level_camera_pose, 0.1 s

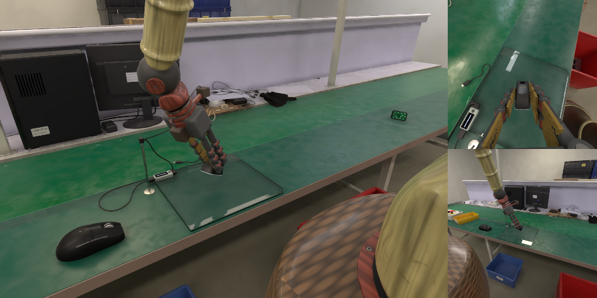R -35 355 658, 33 88 34, 82 -9 -57, 33. Camera 1181, -1 44 90, 100 1 0
R491589414533588534582491443033

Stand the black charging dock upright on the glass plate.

R491591414543577547581490442025
